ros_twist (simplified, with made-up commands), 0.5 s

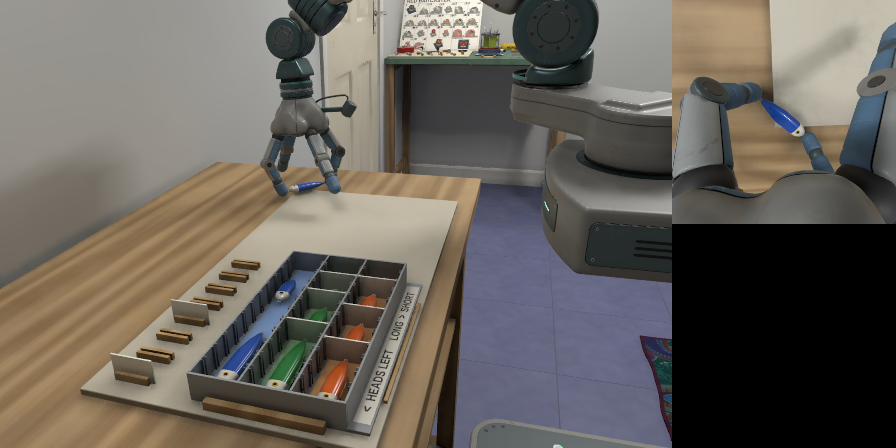R 588 -147 27, -8 7 -99, 72 69 -1, 78, tips 0 -48 157, 122 0 140, 0 49 158, -121 0 141. Base. Camera 235 796 370, 28 -88 -39, -96 -29 -4

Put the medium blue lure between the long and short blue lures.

twist: {linear: {x: -0.054, y: 0.092, z: 0.100}, angular: {x: 0.01, y: -0.01, z: 0.19}}
gripper: {position: 0.075}
thumb: {thumb_x: 0.000, thumb_y: 0.000, thumb_z: 0.000}
index: {index_x: 0.000, index_y: 0.000, index_z: 0.000}
middle: {middle_x: 0.000, middle_y: 0.000, middle_z: 0.000}
ring: {ring_x: 0.000, ring_y: 0.000, ring_z: 0.000}
cmd_vel: {linear: {x: 0.000, y: 0.000}, angular: {z: 0.000}}
